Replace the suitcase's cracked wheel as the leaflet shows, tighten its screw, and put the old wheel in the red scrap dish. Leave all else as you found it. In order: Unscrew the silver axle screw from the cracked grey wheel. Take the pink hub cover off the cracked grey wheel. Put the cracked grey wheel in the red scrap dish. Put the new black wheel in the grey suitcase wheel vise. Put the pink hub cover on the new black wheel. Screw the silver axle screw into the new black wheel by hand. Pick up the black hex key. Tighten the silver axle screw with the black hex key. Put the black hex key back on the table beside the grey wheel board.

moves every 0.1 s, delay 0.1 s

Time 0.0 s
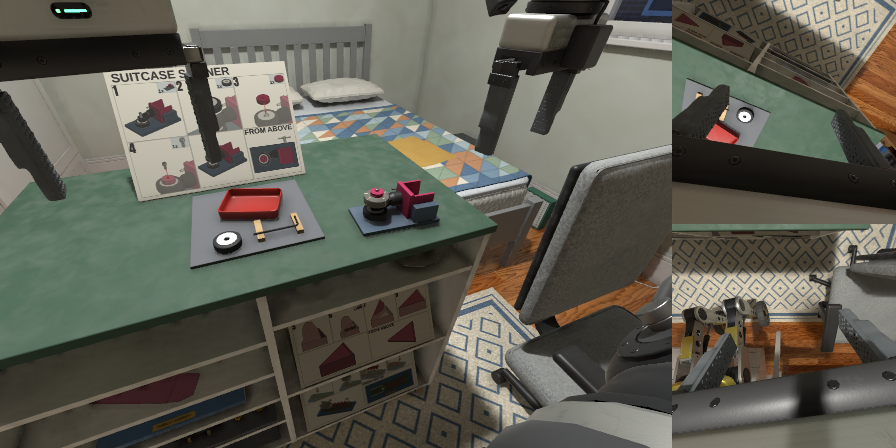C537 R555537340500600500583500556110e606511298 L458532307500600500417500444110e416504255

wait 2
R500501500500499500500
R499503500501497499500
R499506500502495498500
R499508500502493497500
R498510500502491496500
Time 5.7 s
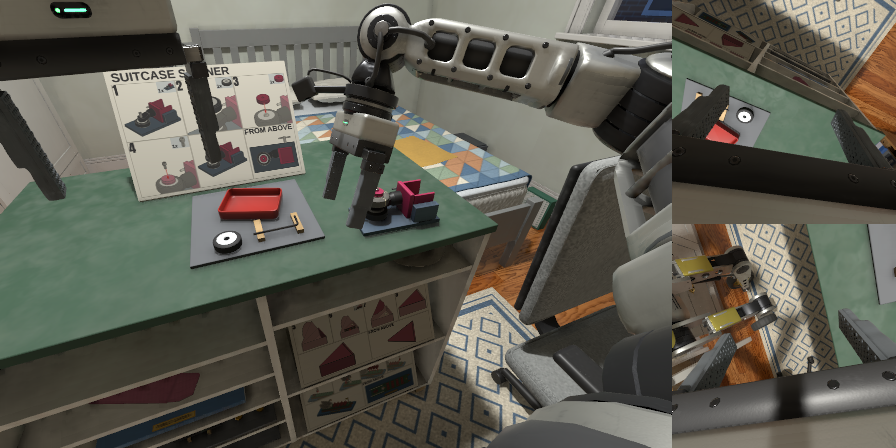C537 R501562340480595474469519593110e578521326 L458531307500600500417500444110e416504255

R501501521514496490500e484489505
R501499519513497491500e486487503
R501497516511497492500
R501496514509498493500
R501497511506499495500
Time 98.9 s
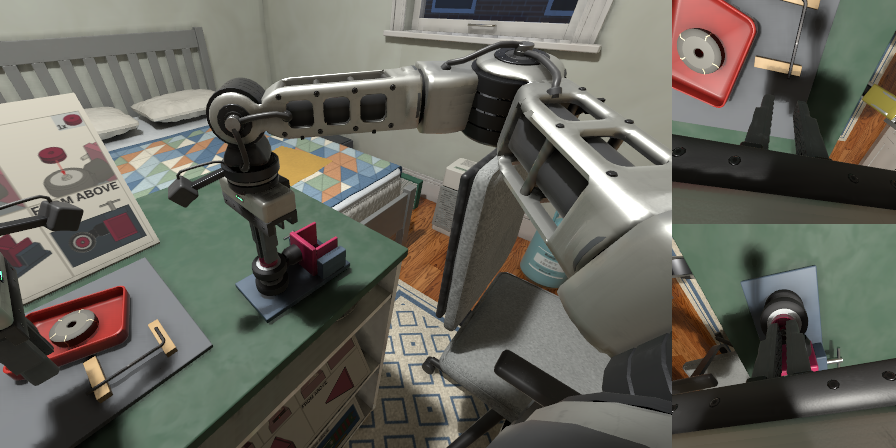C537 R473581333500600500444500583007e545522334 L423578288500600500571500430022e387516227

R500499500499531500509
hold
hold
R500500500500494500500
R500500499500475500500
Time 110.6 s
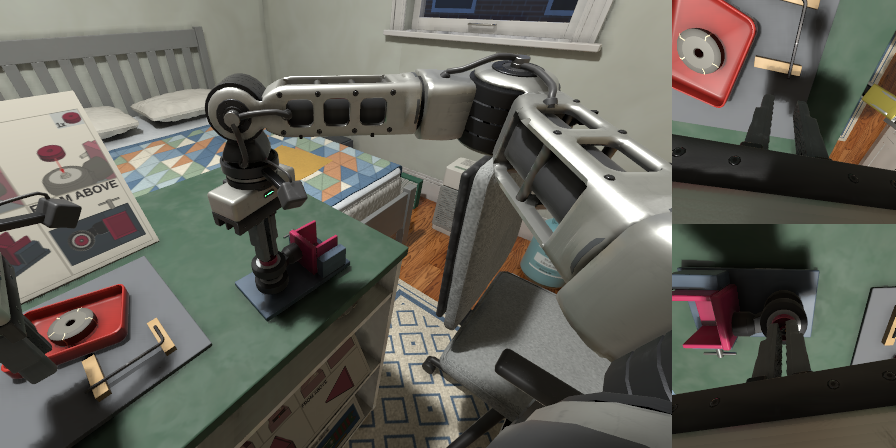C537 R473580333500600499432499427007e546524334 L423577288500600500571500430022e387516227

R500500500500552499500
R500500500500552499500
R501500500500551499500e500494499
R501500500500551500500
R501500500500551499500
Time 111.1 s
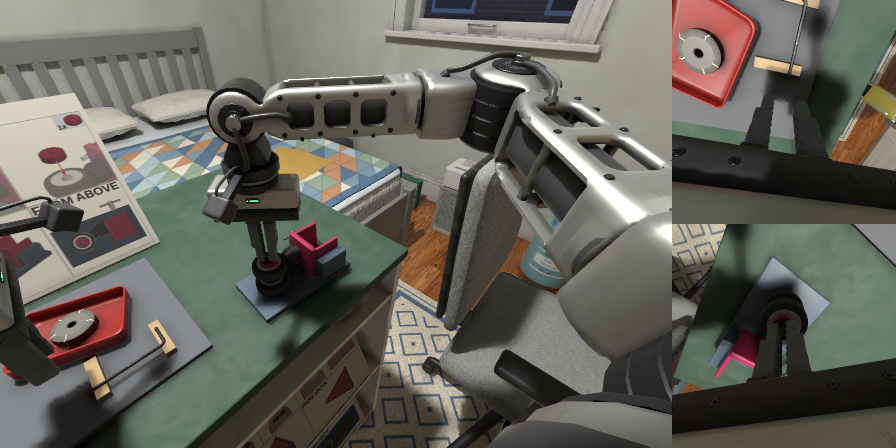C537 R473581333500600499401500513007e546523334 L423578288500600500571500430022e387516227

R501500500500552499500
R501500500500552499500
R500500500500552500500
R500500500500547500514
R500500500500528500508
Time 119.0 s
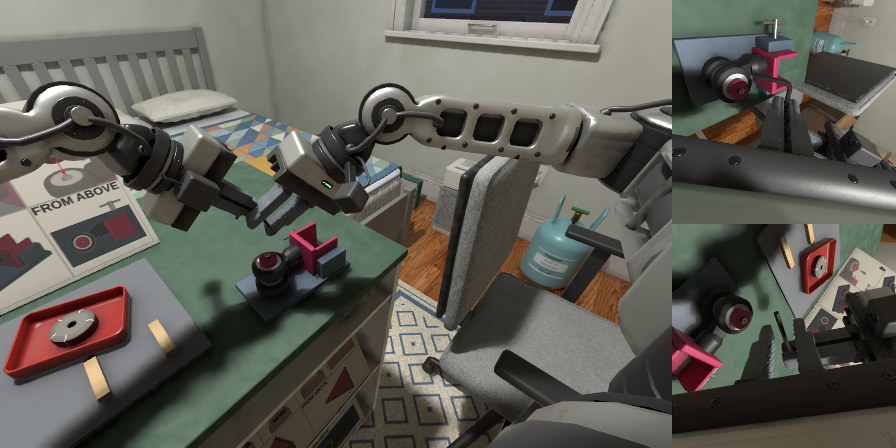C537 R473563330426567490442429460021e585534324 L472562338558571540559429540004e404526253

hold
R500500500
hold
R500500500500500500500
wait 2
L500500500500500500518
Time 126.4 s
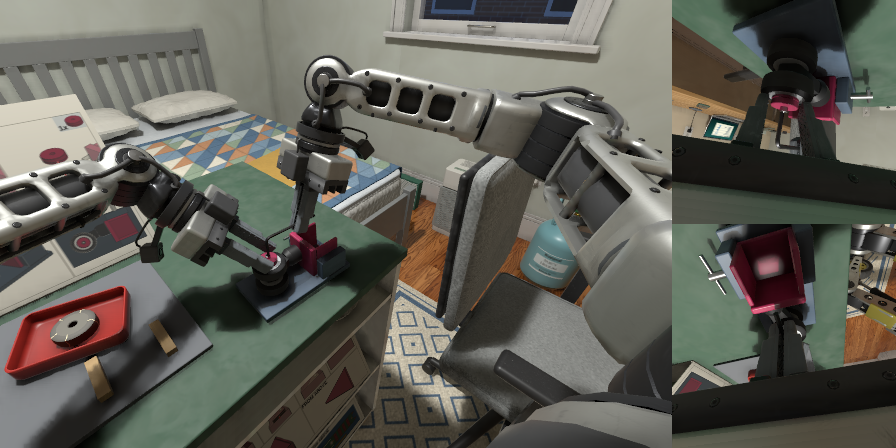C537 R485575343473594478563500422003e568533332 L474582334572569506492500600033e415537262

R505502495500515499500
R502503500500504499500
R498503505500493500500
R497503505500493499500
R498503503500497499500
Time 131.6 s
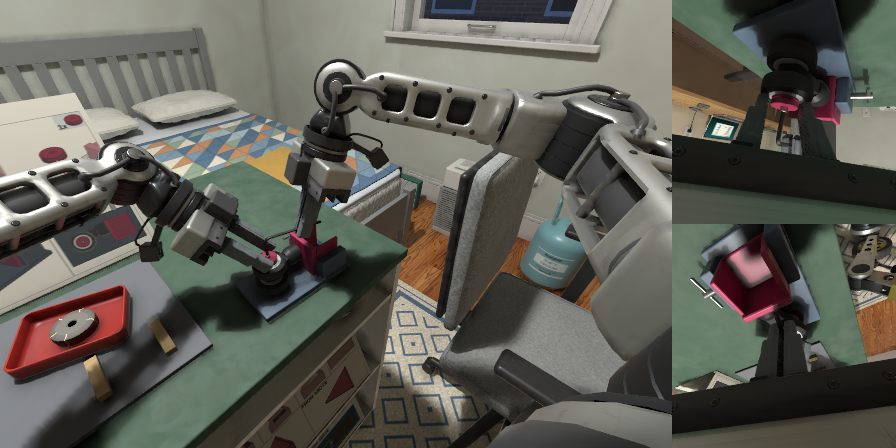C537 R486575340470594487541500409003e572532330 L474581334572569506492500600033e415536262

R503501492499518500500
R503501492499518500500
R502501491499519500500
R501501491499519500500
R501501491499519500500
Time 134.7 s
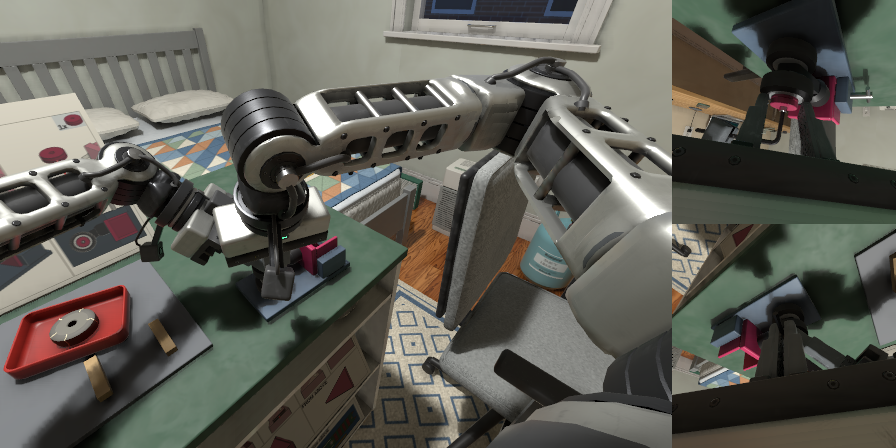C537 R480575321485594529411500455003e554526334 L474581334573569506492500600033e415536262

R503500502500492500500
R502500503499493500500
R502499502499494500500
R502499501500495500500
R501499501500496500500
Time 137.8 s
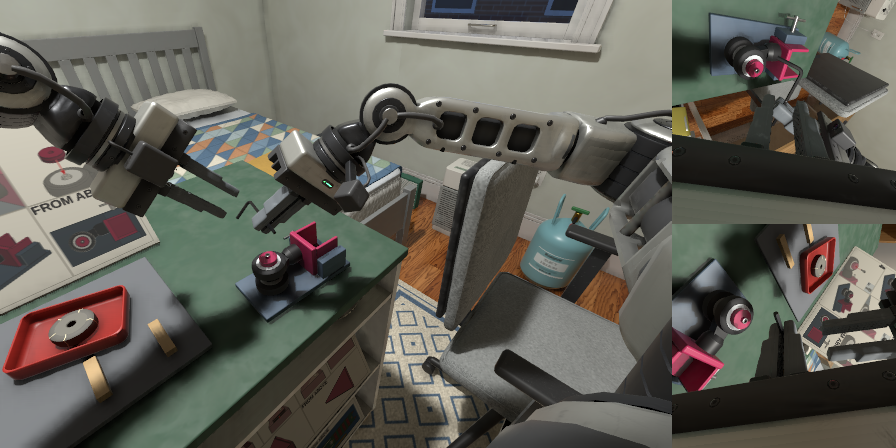C537 R473563330426566489442428461003e585536324 L464554332558573536554433551022e400522249

L507504505511507505500
L510511507504503502500
L507510505
L503504501500500500500
L500500499
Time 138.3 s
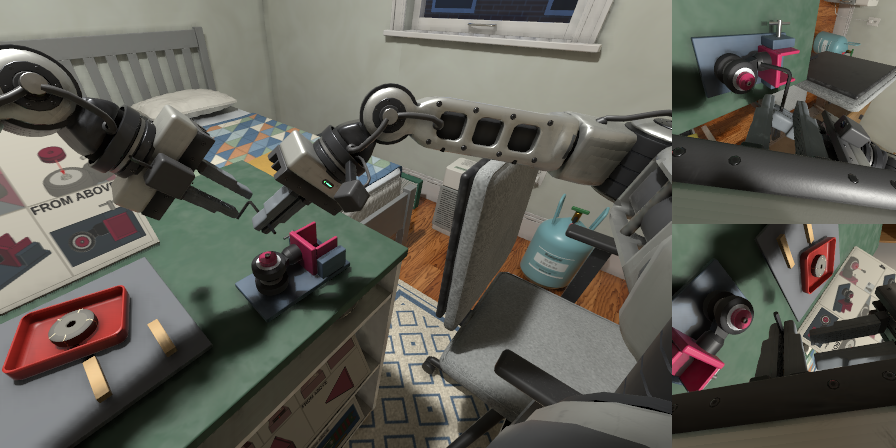C537 R473563330426566489442429461003e585536324 L468557334557573539561431540022e401523250

hold
L501501501
L505506505500500499500
L509512508501499498500
L510514509501499498500
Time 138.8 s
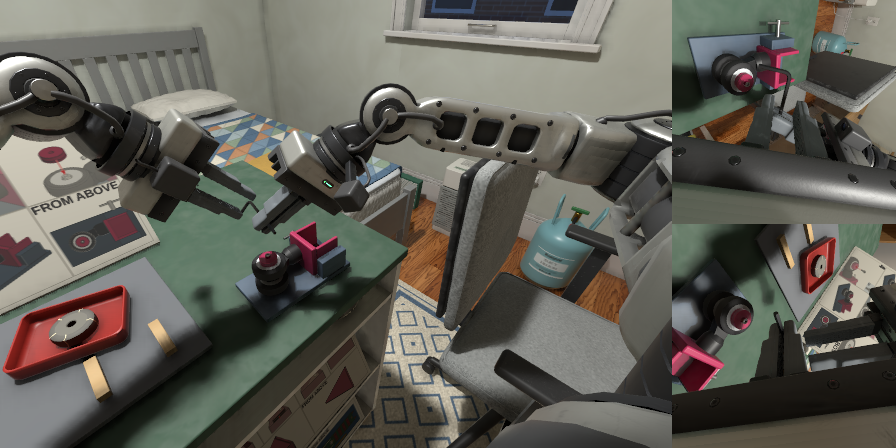C537 R473563330426566489442429461003e585536324 L470560336558571540559430540022e403525252

L509512508500500498500
hold
L502502501
L500500500
L500500500500499500478
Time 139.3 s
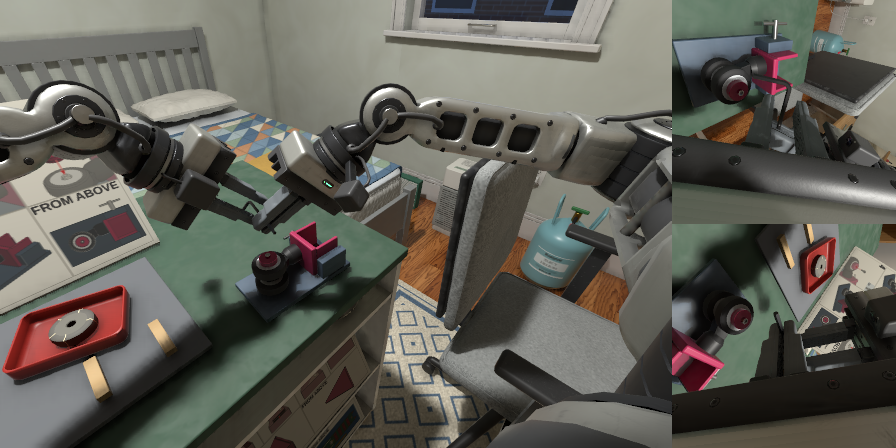C537 R473563330426566489442429461003e585536324 L472562338559571540558429540022e404527254

hold
hold
hold
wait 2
R500501500500501501519
hold
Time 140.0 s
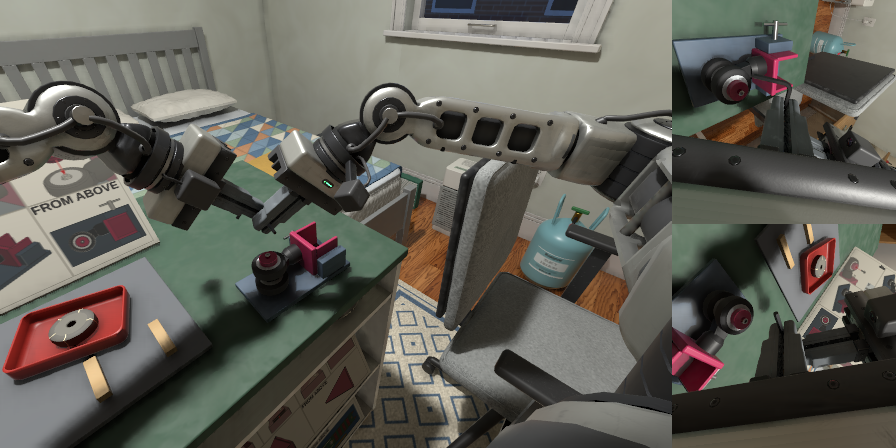C537 R473563330425566489442428461017e585537324 L472562338558571540558429540004e404527254

hold
hold
R505496500
R513488501
R521483509500499498540
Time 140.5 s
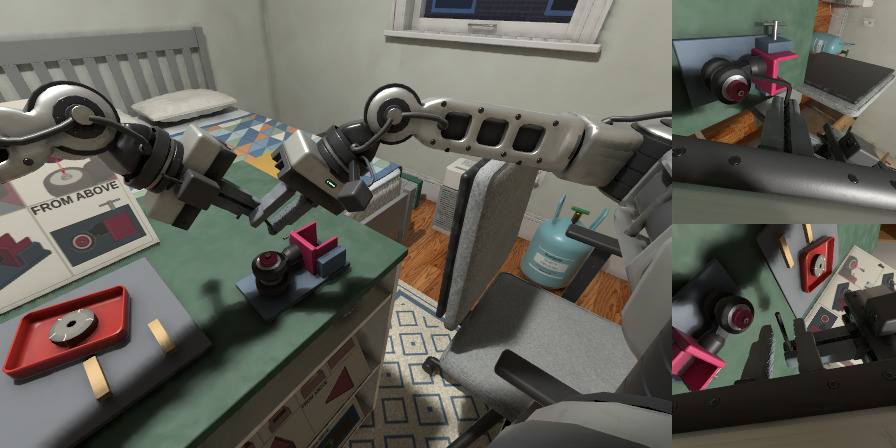C537 R477560330425566490442428461024e587536322 L472562338558571540558429541004e404527254

R526482521501499496540
R525488533501500493531 L496502497501503503500
R519497543501500490500 L490504490503508508500
R514503549501500488500 L483505483504513514500
R513506551501500488500 L477507477504517519500
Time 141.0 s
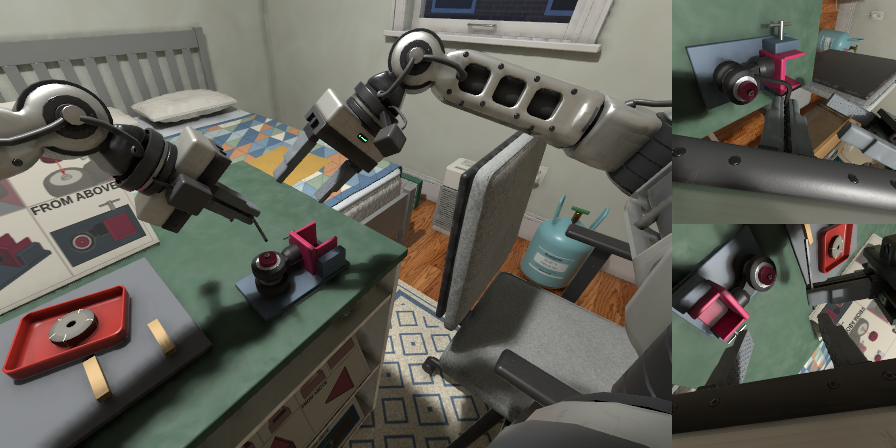C537 R487556349435576490433438460070e585534323 L468563334554576537570435531004e402525252

R513506551502500488500 L474508473504521522500
R513506551502500488500e471491514 L473510471504524522500
R513505549502500488500 L472512471503525522500
R512504547502501489500 L472515472501526521500
R510504539502501491500 L474517473499527520500e496492494
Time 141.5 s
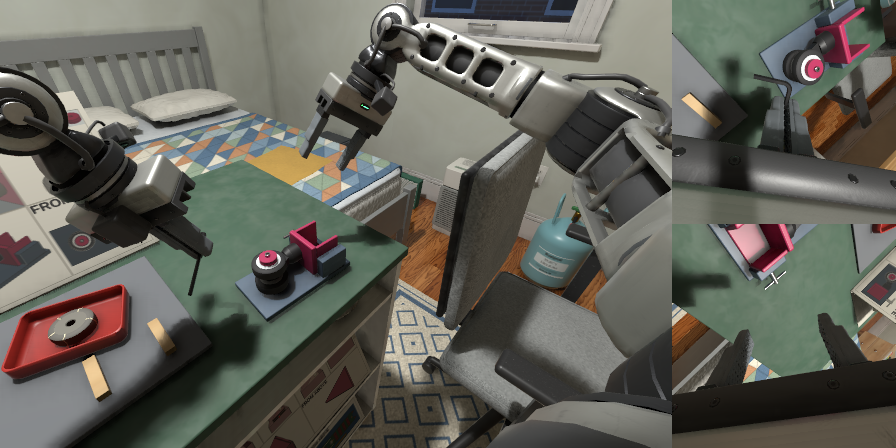C537 R495559378454588493421455459070e570530331 L452570317531593521595472486004e397521245

R508504529502500493500 L474521474498527519500
R505502519502500495500 L475522474497528518500
L475523474496528518500
L477524476495527516500
L480526479494524513500
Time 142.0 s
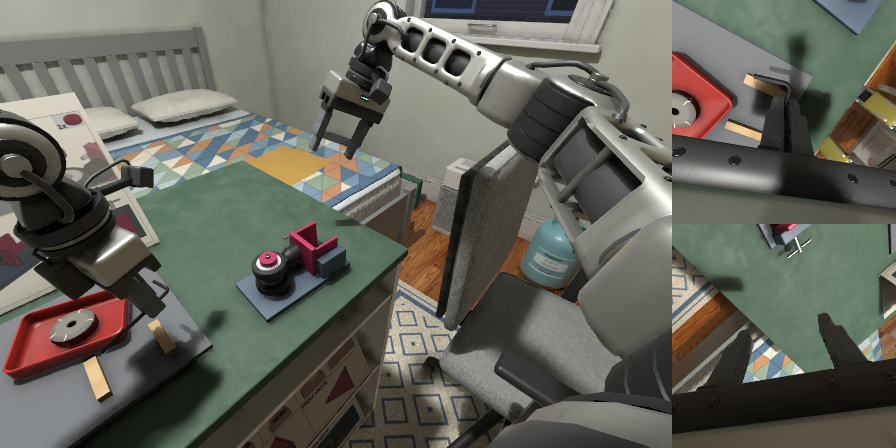C537 R496560384459591494419460458070e562528333 L440582305508600506583497444004e395520243

L485526485495517509500
L493523493497508504500
L499516498499502501500
L500507500
hold
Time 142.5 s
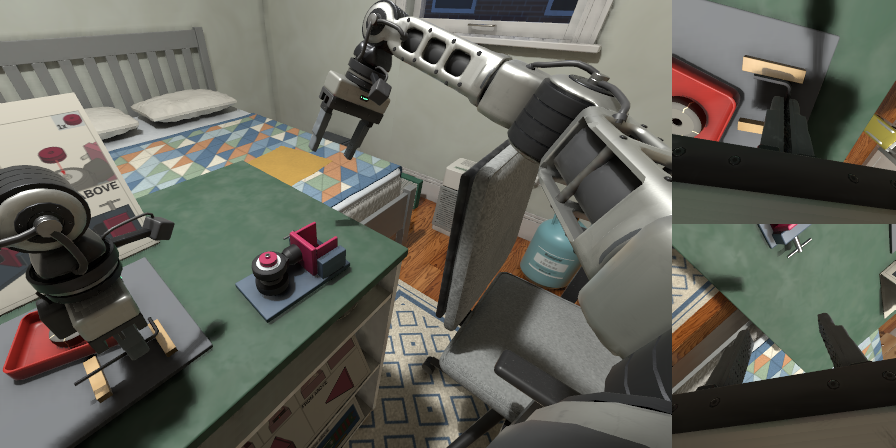C537 R496560384459591494418461458070e562528333 L436592301500600500573500431004e395524243

L500500500
hold
L500503500
L500509500
L500513499
L500512499
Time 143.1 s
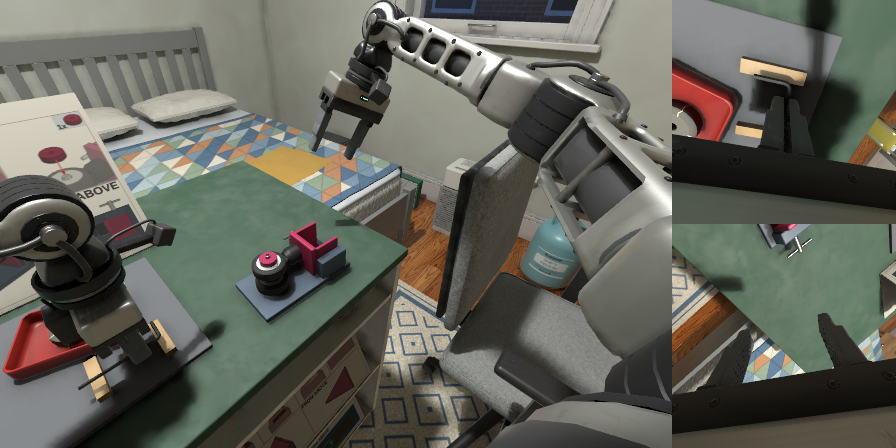C537 R496560384459591494418461458070e562528333 L436595301500600500573500432004e395525243

L500508500500501500500
L500504500
hold
hold
L500500500500500500518
hold
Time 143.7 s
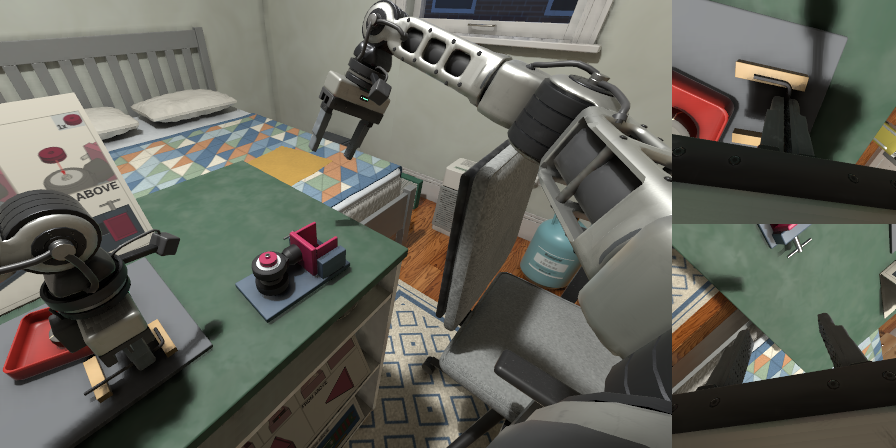C537 R496560384459591494418461458070e562528333 L436597301500600500572500431020e395527243

hold
hold
L500493500
L500481500
L503467496500500500540
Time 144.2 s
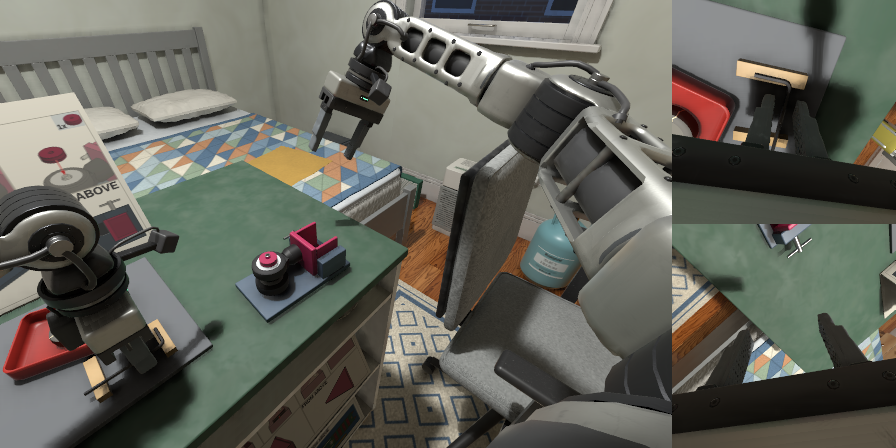C537 R496560384459591494418461458070e562528333 L436593300500600500572500431022e395525243

L508458491500500500540e501474494
L512455486499500500534
L515457482
L514465482
L511474486
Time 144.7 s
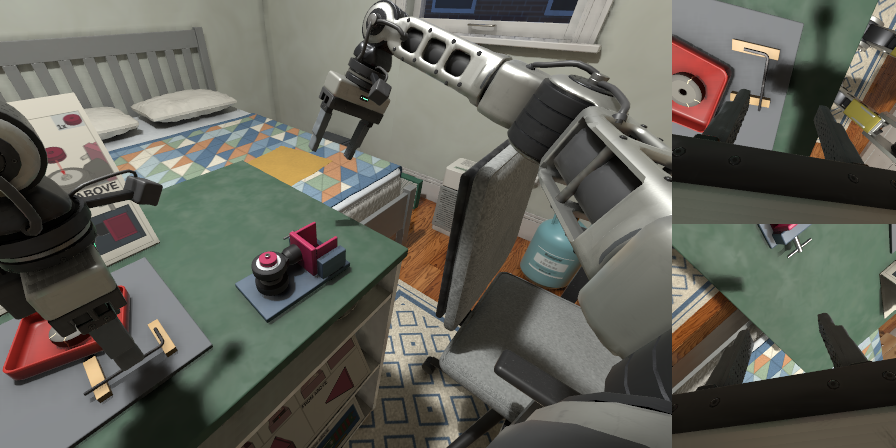C537 R496560384459591494418460458070e562528333 L443570292500600500572500431070e395512239

L507484492
L503493497
hold
hold
hold
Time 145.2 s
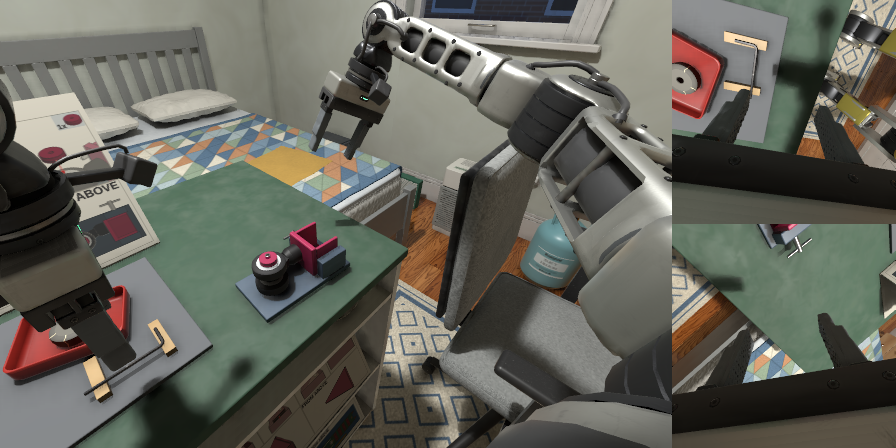C537 R496560384459591494418461458070e562528333 L444567291500600500572500431070e395510238

hold
hold
hold
hold
hold
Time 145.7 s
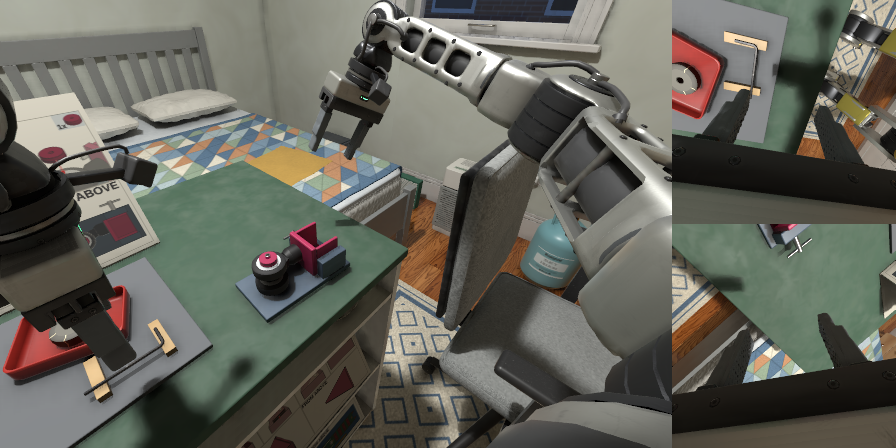C537 R496560384459591494418461458070e562528333 L444567291500600499572500431070e395510238

done
